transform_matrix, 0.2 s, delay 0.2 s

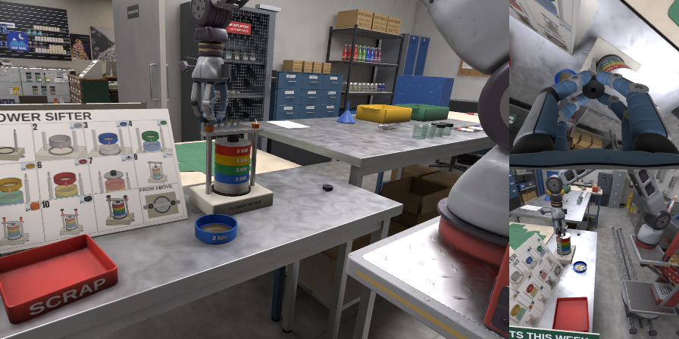R 870 138 254, 0 0 -100, 53 -85 0, 6, tips 20 -11 145, 18 11 145, -18 12 146, -18 -14 146. Base. Camera 115 540 382, 77 -57 -29, -58 -81 6
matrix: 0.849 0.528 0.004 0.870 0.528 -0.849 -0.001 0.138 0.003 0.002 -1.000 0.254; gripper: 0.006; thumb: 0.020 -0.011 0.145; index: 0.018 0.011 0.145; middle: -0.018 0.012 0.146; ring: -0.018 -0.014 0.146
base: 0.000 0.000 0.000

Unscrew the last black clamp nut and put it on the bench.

matrix: 0.034 0.999 0.003 0.869 0.999 -0.034 0.003 0.137 0.003 0.003 -1.000 0.256; gripper: 0.000; thumb: 0.019 -0.002 0.142; index: 0.018 -0.001 0.139; middle: -0.018 -0.003 0.139; ring: -0.018 0.001 0.139
